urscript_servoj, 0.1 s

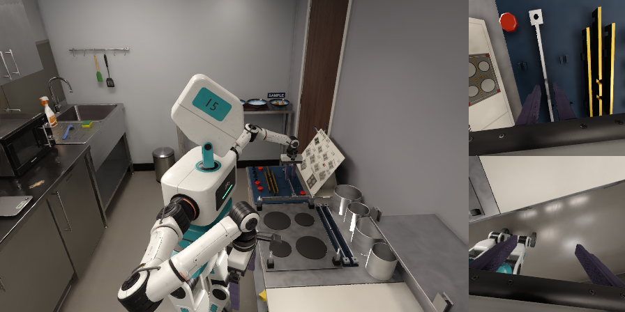R joints 113 74 -81 120 -67 113 -128, 329 -330 311, 0 0 -100, 0 -100 0, 128. L joints 48 91 -72 60 -77 70 -101, 287 726 39, 0 0 -100, -92 -39 0, 28. Torso joints 400. Base. Camera 506 -867 1046, -31 82 -47, 94 35 -1
servoj([1.9807, 1.2872, -1.4159, 2.0980, -1.1706, 1.9724, -2.2384]) # right
rq_move(0) # right
servoj([0.8454, 1.5964, -1.2644, 1.0455, -1.3374, 1.2198, -1.7648]) # left
rq_move(200) # left
set_torso([0.400])
set_base([0.000, 0.000, 0.0000])

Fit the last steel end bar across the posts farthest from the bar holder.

servoj([0.8226, 1.5699, -1.2829, 1.0089, -1.3189, 1.1822, -1.7849]) # left
set_base([0.000, 0.000, 0.0001])
